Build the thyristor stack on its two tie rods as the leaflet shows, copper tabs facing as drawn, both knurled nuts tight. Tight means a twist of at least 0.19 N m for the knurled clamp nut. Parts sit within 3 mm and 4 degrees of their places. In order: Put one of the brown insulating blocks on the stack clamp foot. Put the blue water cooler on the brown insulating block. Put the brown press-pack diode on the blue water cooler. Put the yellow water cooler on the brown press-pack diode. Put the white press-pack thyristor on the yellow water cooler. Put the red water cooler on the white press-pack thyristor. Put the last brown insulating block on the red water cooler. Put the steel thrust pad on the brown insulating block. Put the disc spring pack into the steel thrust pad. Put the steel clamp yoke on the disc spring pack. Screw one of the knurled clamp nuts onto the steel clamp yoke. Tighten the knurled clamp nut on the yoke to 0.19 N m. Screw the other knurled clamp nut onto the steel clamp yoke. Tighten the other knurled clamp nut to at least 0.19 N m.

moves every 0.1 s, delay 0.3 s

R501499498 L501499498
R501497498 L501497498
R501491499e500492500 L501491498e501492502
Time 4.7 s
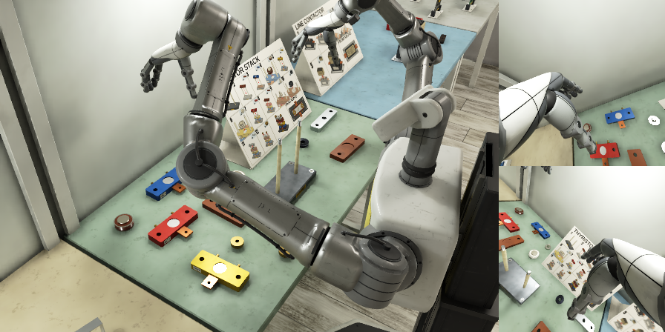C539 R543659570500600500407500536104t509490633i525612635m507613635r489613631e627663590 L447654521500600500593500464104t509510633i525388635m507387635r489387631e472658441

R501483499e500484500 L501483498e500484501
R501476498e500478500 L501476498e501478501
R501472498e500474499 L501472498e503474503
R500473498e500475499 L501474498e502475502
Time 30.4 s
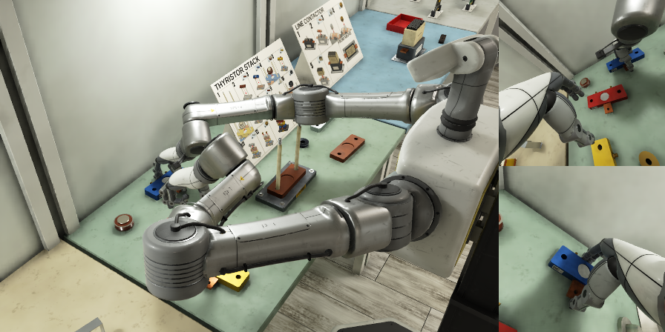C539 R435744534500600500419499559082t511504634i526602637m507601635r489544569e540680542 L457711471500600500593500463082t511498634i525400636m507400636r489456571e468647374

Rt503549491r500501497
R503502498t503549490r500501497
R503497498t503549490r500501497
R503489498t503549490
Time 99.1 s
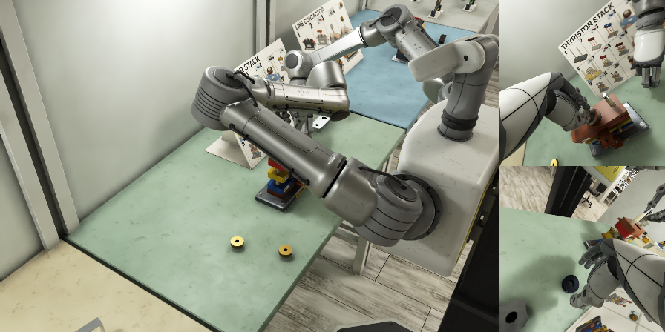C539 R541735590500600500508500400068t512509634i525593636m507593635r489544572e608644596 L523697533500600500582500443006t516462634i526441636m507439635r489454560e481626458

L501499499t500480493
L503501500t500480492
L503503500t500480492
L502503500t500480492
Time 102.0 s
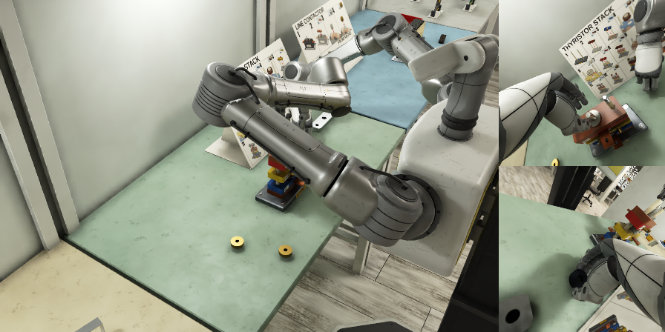C539 R542745590500600500508500400037t514522634i526575636m507575636r489544572e606650596 L524694534500600500582500443029t515472634i526427636m507427635r489456570e482624458

Rt502522495i499490498m500491497r500500497
Rt502522494i499488497m500489496r500500497
Rt502521495r500500497
Rt502521495r500500497
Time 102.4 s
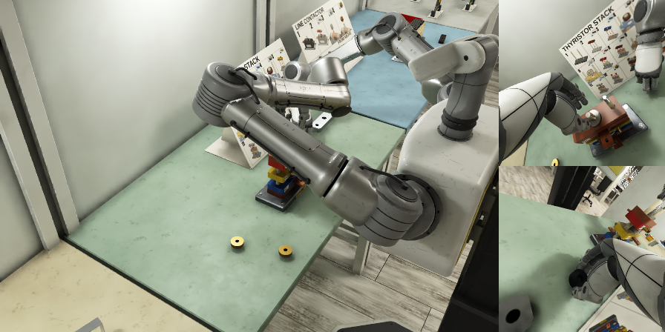C539 R542745591500600500508500400034t514524634i526575635m507574635r489544569e606650596 L524694534500600500582500443028t515472634i526427636m507427635r489456571e482624458

Rt502521495r500500497
Rt502521495r500501497
R500498499t502521495r500501497 L500498498t500501500i500499500m500499500
R500493499t502521495r500501497 L499494497t499504500i500496500m500495500
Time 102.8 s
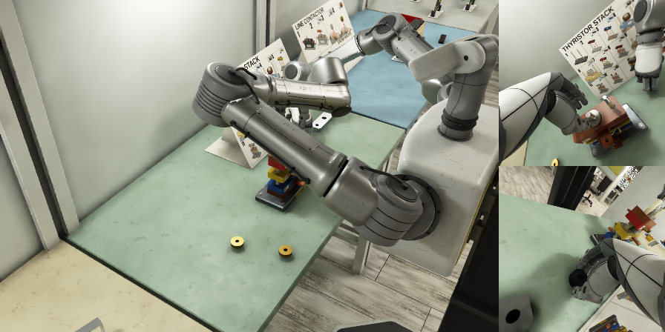C539 R542745590500600500508500400034t514524634i526574635m507574635r489544566e606650596 L524694534500600500582500443028t515472634i526427636m507427635r489456571e482624458

R500486498t502522495 L496490494500501500500t499508500i500492500m500492500
R500475498500498500500t502522495r500501498 L489485487500503500500t498510500i500490500m500490500
R500463497500495500500t502522495 L480481478500505500500t498511500i500489500m500489500
R498452492500491499500t502522495r500501499 L470481468500508500500t498511500i500489500m500489500
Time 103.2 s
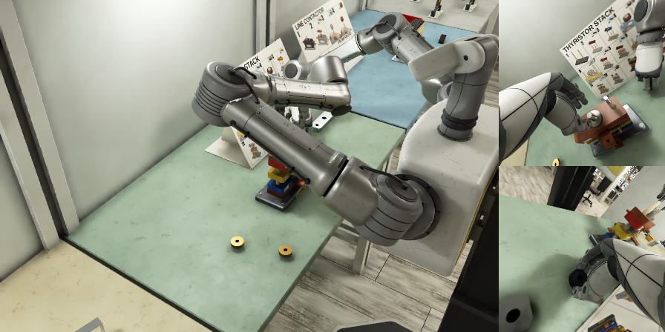C539 R542743591500600500508500400034t514524634i526574635m507574635r489545562e606650596 L524693533500600500582500443033t515474634i526425636m507425635r489456571e482623458

R497445488500487499500t502522494e493472493 L463482461500510500500t498510500i500490500m500490500e476497438
R495443483500484499500t502522494e490470492 L459485458500510500500t499507499e478500430
R494444478500482500500t502522494e487473491 L459488457500511500500e483505427
R492447473500481499500t502521494e485475489 L458489457500511500500e489507423
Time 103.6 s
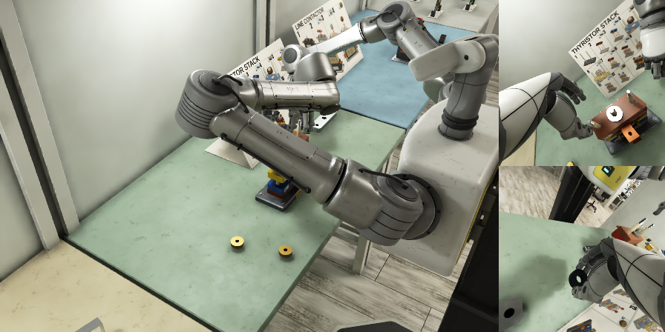C539 R541726589500600500518500402034t514524634i526574635m507574635r489546560e607642595 L513685523500600500576500435059t512487635i526411636m507411635r489456571e475621443

R491451468500482499500t502521495m499489497e481477488 L458490457500511500500e496508424
R489456462500482499500t502521495 L458492457500511500500e503508426
R487460458500482499500t502521495 L458493456500511500500
R486465454499482499500t502521494 L457494456500511500500
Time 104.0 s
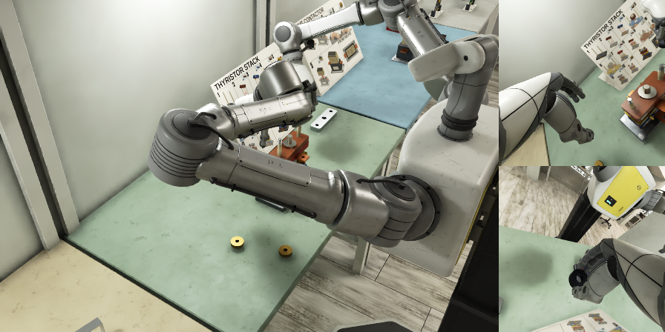C539 R538703579500600501543501410034t514524634i526574635m507574635r489546560e604629591 L495680505500600500564500423069t512492634i526407636m507407635r489456571e468621410

R486470451499483500500t502522494 L458494456499511500500
R485477448500484500500t502522494 L458495457499511500500
R485484447500485499500t502521495e464489478 L458496458500511500500
R486495451499487499500t502521495e465494479 L458497458500511500500
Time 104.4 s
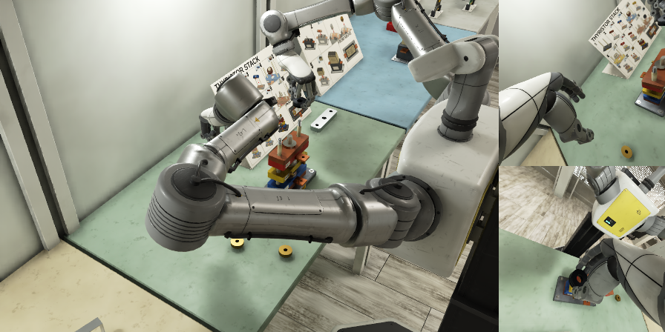C539 R532686560500600500566500425033t514524634i526574635m506574636r489546560e596619585 L476678486500600500550500413069t512492634i526407636m507407635r489456571e472625378

R488506459499490500500t502521495e470500483 L460498459500511500500
R493517474499494501500t502521495 L466499464500509501500
R498523488t502521495 L473501472499507501500
R501522497t502521494 L482502482499506501500
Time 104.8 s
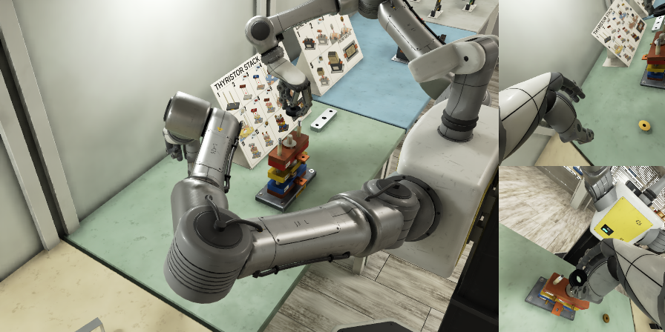C539 R526682538501600501581500441033t514524634i526574635m506574636r489546560e582614577 L457676467501600500534500406069t512492634i526407636m507407635r489456571e481627357

R502516500t502521494 L490502490
R502508500500500500500t502521495 L496501495499501500500
Rt502521495 L500500497
Rt502521495
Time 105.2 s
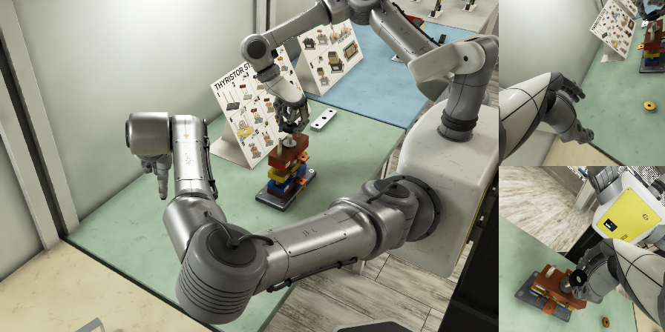C539 R524691533500600500583500444033t514524634i526574635m506574636r489546560e575618575 L446677456500600501524501403069t512492634i526407636m507407635r489456571e486628350

Rt502521495
Rt502522495
Rt502522495i498489497
R502500501t502522495 L502499502
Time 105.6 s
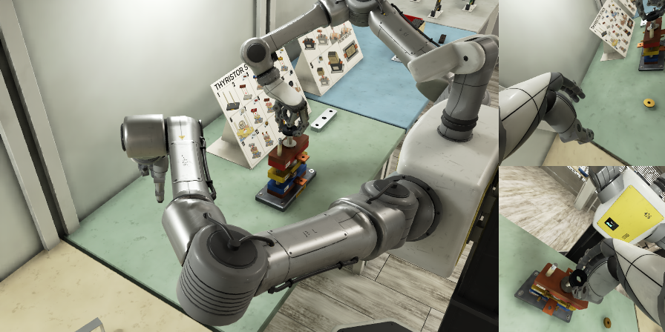C539 R524692533500600501583500444034t514524634i526574635m506574636r489546560e575619575 L445678454500600500524500403069t512492634i526407636m507407635r489456571e486628350

R502500502t502522494 L503499503
Rt502522494
Rt502522494
Rt502521494
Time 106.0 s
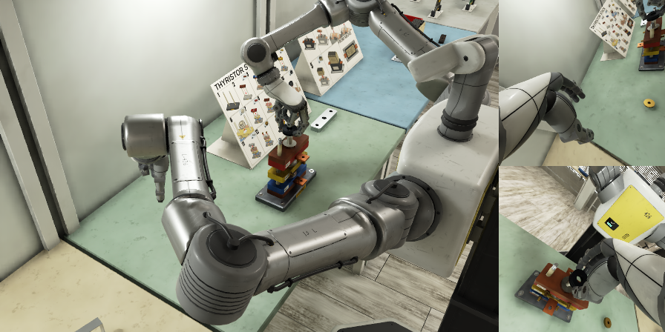C539 R524693533500600500583500444034t514524634i526574635m506574636r489546560e575619575 L445678455500600500524500403069t512492634i526407636m507407635r489456571e486628350

Rt502521495
R502499500t502521495
R503500500t502521495
R503503500t502521495
R503505500t501522494
R502507500t501522494
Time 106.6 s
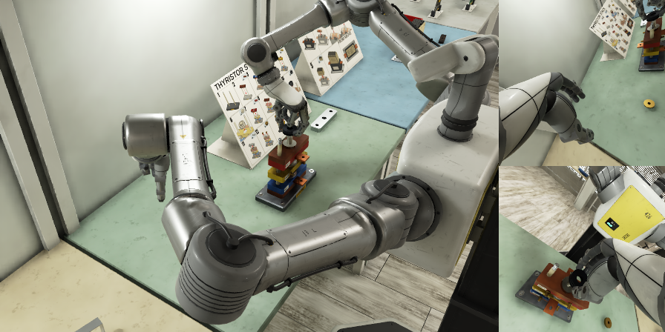C539 R524693533500600500583500444034t514524634i526574635m506574636r489546560e575619575 L445678455500600500524500403069t512492634i526407636m507407635r489456571e486628350

R502508500t501522494
R502508501t501522495
Rt501521495
R501501500t501521495
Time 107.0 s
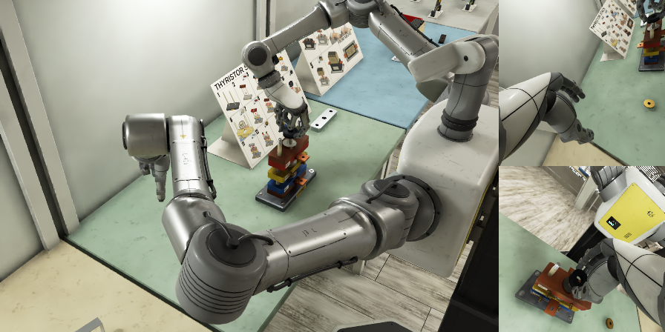C539 R525695533500600501583500444034t514524634i526574635m506574636r489546560e575620575 L445678455500600500524500403069t512492634i526407636m507407635r489456571e486628350

Rt501522494
Rt501522494m501489496
Rt501522494
R502504500t501522494
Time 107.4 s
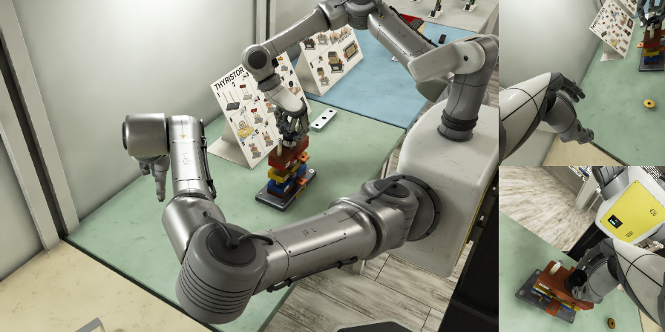C539 R524697533500600500583500444034t514524634i526574635m506574636r489546560e574621576 L445678455500600500524500403069t512492634i526407636m507407635r489456571e486628350

R502510500t501522494
R502512500t501522494
R502510501t501522494
Rt501522494
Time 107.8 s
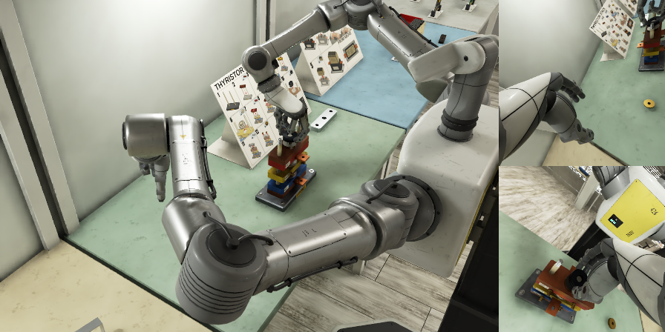C539 R525699533500600500583500444034t514524634i526574635m507574636r489546560e574622576 L445678455500600500524500403069t512492634i526407636m507407635r489456571e486628350

R501501500t501522494
Rt501522494m499490496
Rt502522494
Rt501518496i498491498m499492497
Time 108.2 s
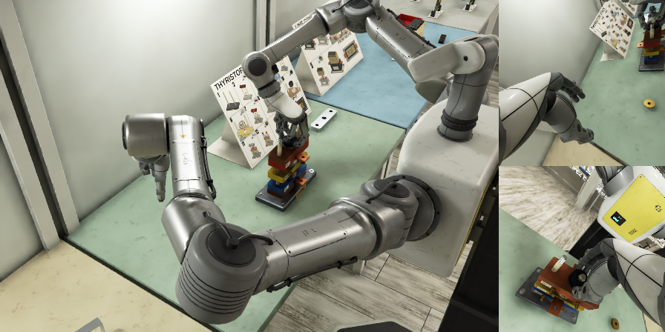C539 R525702533500600500583500444034t514524634i526574635m507574635r489546560e573624576 L445678455500600500524500403069t512492634i526407636m507407635r489456571e486628350

R502499500t500507499i499497499m500497499
Rt500499500i500501500m501500500
R501498500m501500500
Rt500499500i500501500m501501500
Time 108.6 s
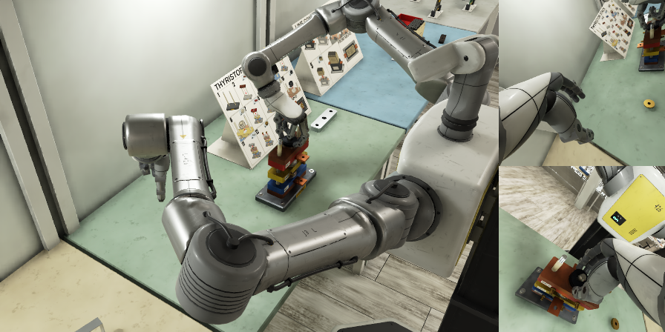C539 R525702533500600500583500444034t514524634i526574635m507574635r489546560e573624576 L445678455500600500524500403069t512492634i526407636m507407635r489456571e486628350

R502494500i500501500m500501500
R502487500t500498500i500503500m500503500
R502476501t499495500i500507500m500508500r500499503e503487496
R503467504t499492500i500510500m500510500r500499506
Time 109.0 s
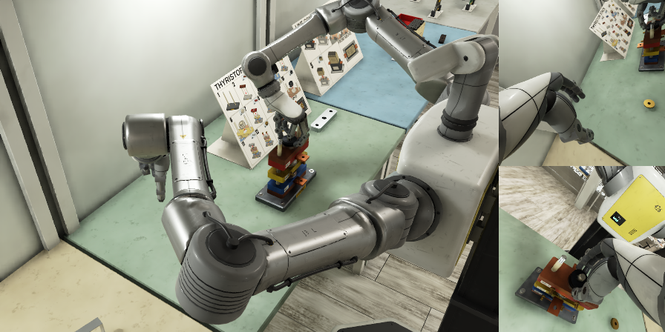C539 R524702533500600500583500444038t514521634i526576635m508576635r489546560e573624576 L445678455500600500524500403069t512492634i526407636m507407635r489456571e486628350

R507467512t498490500i500511500m499512500r500499507
R512474523t498490500i500510500m499510500r500499506
R517486538t499494500r500499505
R522497550t500498500r500499504
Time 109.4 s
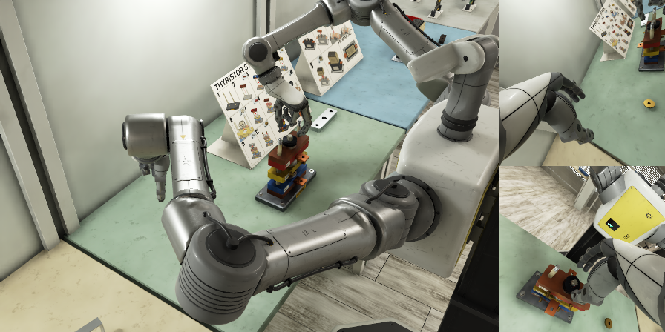C539 R525691535500600500583500444052t513516634i526584635m508584636r489545564e576618575 L445678455500600500524500403069t512492634i526407636m507407635r489456571e486628350

R525507556e528506516
R526514557e526508515
R526518556i499501500e523512514
R526521556e521514513
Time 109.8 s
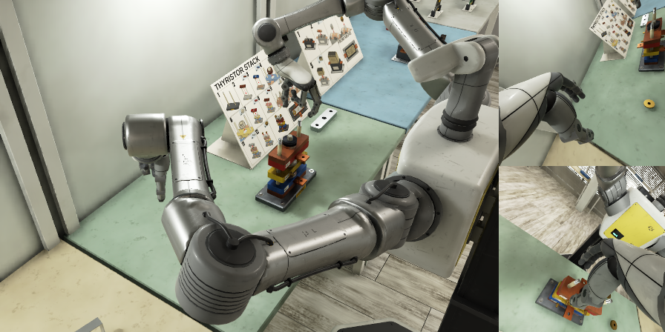C539 R533686552500600500583500444067t512509634i526592635m507592635r489544570e587617581 L445678456500600500524500403069t512492634i526407636m507407635r489456571e486628350

R525525556
R525527555
R524529554
R524530553
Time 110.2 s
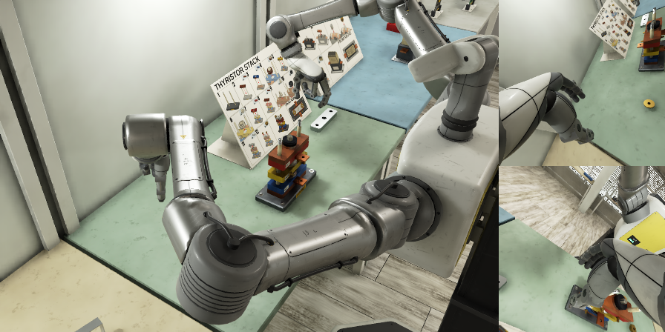C539 R543694577500600499583500444067t512509634i525593635m507592635r489544571e599621587 L445678455500600500524500403069t512492634i526407636m507407635r489456571e486628350

R524532551e503520507
R523534551e499519505
R522536549
R521539546
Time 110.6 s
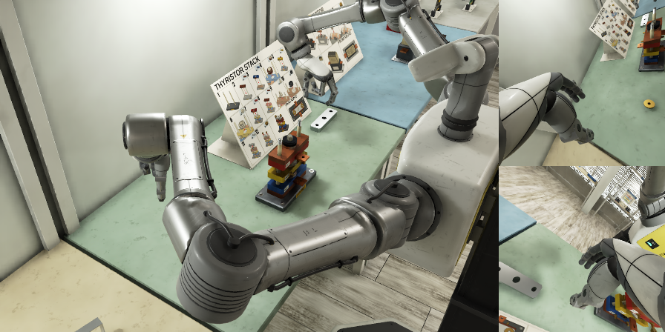C539 R553707601500600499583499444067t512509634i525593635m507592635r489544571e606629592 L445678456500600500524500403069t512492634i526407636m507407635r489456571e486628350

R517538536
R512536525
R506527513
R502518503
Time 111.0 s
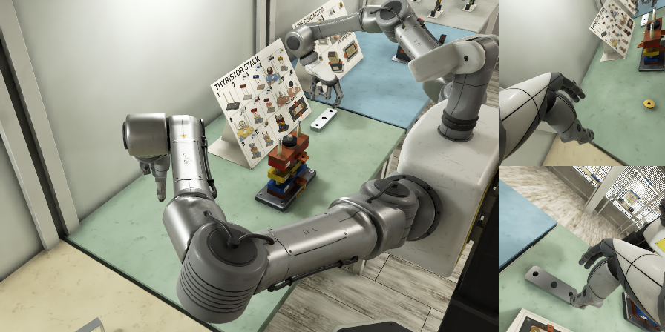C539 R562724622500600499583499444067t512509634i525593635m507592635r489544571e606639595 L445678456500600500524500403069t512492634i526407636m507407635r489456571e486628350

R500509499501499500500
hold
hold
R501499499
